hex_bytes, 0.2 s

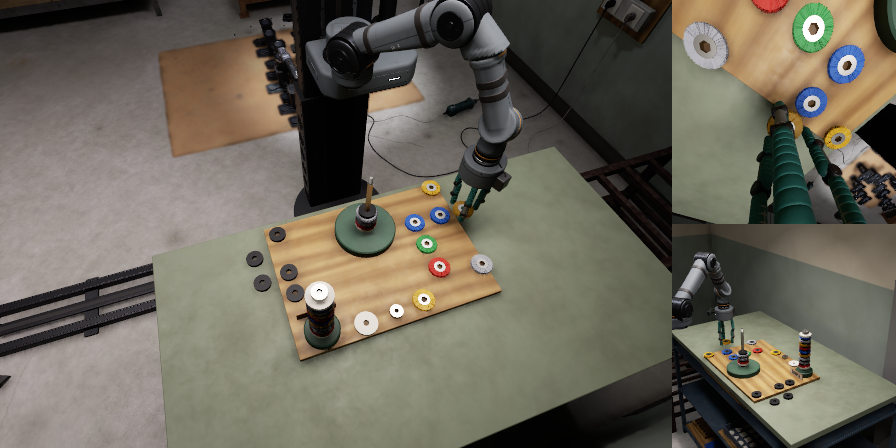R 361 849 627, 2 100 -1, -99 2 -17, 56. Base. Camera 914, 0 83 56, 100 0 0

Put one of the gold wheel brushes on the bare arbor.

7FD9D96AA7FC7F77A69B0800800800
